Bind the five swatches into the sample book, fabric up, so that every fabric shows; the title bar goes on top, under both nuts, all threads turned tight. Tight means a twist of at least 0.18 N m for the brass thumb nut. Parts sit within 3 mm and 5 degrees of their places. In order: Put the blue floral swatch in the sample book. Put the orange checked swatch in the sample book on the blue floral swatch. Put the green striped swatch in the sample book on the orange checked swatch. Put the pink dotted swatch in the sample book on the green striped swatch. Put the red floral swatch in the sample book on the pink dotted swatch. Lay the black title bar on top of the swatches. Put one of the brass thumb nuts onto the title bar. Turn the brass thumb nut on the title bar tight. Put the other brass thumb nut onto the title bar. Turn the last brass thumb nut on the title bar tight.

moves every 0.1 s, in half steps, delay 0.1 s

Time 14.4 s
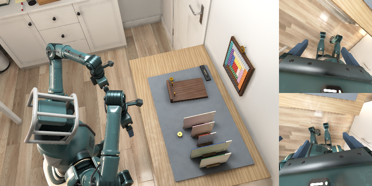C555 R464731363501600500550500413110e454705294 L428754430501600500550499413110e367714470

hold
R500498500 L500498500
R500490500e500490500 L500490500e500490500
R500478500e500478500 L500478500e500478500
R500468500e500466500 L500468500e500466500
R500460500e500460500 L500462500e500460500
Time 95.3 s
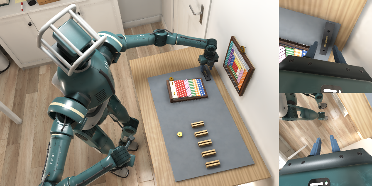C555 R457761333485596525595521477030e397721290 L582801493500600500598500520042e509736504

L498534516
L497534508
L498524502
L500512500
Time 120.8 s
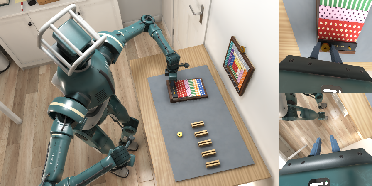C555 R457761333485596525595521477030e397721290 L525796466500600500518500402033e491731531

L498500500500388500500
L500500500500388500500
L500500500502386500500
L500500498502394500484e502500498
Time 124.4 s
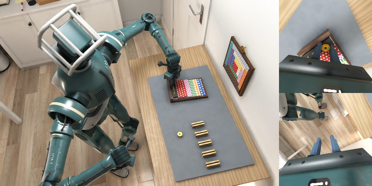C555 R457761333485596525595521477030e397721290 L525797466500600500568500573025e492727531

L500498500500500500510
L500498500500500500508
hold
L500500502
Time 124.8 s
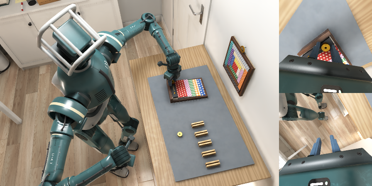C555 R457761333485596525595521477030e397721290 L525796466500600500569500573033e492727531

L500500502500492500500
L500500500500450500500
L500500500500408500500
L500502500500390500500
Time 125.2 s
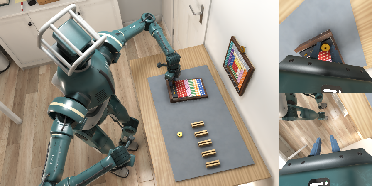C555 R457761333485596525595521477030e397721290 L525796466500600500547500588033e492727531

L500500500502386500500e500498502
L500500500502386500500
L500500498502386500500
L500500500502386500500
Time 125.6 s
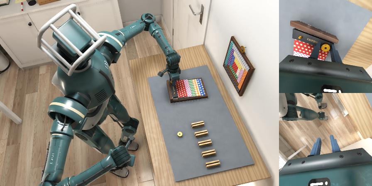C555 R457761333485596525595521477030e397721290 L525796466500600500454500589033e492728531

L500500500502386498500
L500500500502386498500
L500500500500386500500e500498500
L500500500500386500500
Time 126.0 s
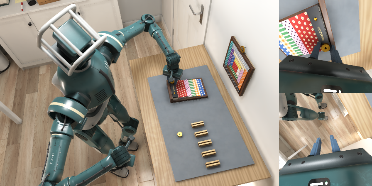C555 R457761333485596525595521477030e397721290 L525796466500600500405500532033e492729531

L500500500502386500500
L498502500502386500500
L500500500500386500500
L500500500500386500500
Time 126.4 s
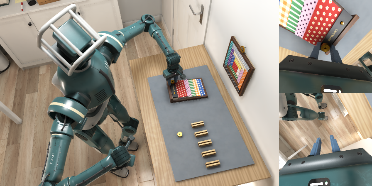C555 R457761333485596525595521477030e397721290 L525796466500600500421500439033e491730531

L500500500502386500500e500498502
L500500500502386500500
L500500500502386500500
L500500500502386500500
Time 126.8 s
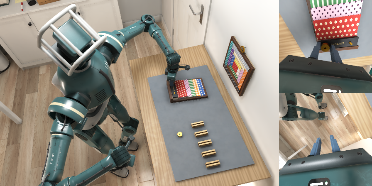C555 R457761333485596525595521477030e397721290 L525796466500600500485500401033e491730531

L500500500502388498500
L500500500502386498500
L500500500500386500500e500498500
L500500500500386500500
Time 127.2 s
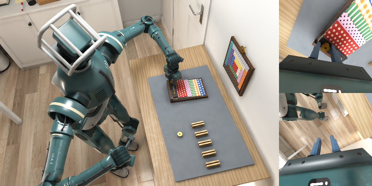C555 R457761333485596525595521477030e397721290 L525796466500600500566500425033e491732531

L500500500502394500484
L498500500502434500500
L500500500
hold
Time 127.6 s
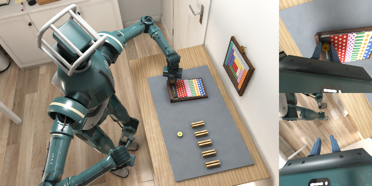C555 R457761333485596525595521477030e397721290 L525796466500600500597500478026e491732531

L500500500500508500500
L500500500498548500500
L500500500498592500500
L500500500498610500500
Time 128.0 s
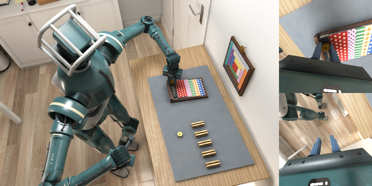C555 R457761333485596525595521477030e397721290 L525796466500600500583500444025e491732531

L500500500498614500500
L502500500498614500500e502492500
L502500500498614500500
L502500500498614500500
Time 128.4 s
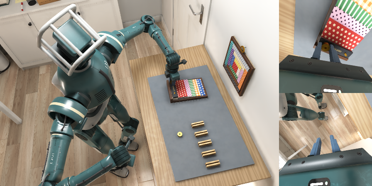C555 R457761333485596525595521477030e397721290 L525796466500600500511500401025e491731531

L502500500498614500500
L502498498498614500500
L502498498498614500500e504490498
L502498498498614502500
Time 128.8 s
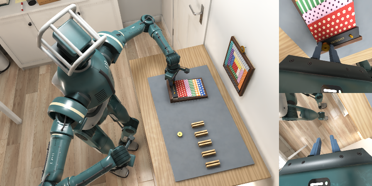C555 R457761333485596525595521477030e397721290 L525797466500600500431501428025e491730531

L500498498498614502500
L500498498498614502500
L500498498498616502500
L500498498498616502500
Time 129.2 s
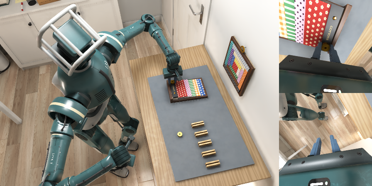C555 R457761333485596525595521477030e397721290 L525797466500600501400500495025e492729531

L500498498498614502500
L500498498498614502500e504488498
L500498498498614502500
L498498498498614500500
